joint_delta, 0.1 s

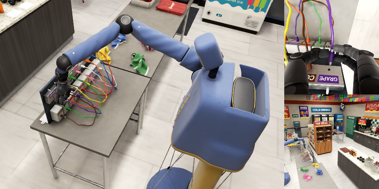R joints 107 6 -119 74 -67 19 70, 914 61 240, 9 -1 -100, 2 100 -1, 8, tips 0 -16 157, 15 12 159, -15 16 160. Torso joints 762. Base. Camera 150 1082 1547, 16 -69 -71, -95 -30 8

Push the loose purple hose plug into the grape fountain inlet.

R487487486456511501475492t500522485i500481489m500479488 T499 B500500500
